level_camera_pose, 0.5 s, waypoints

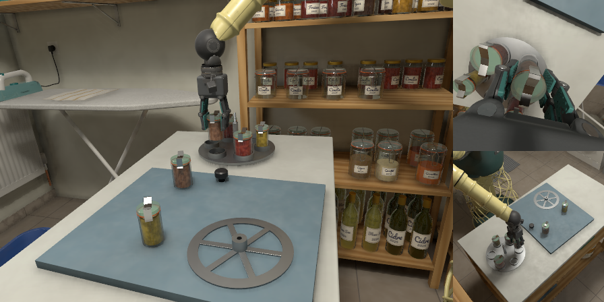R -51 289 963, 0 100 0, -96 0 28, 49. Base. Camera 410, -2 37 93, 100 6 0
R487572491500600500404500528049 B500500500

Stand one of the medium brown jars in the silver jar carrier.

R487575491500600500404500528040
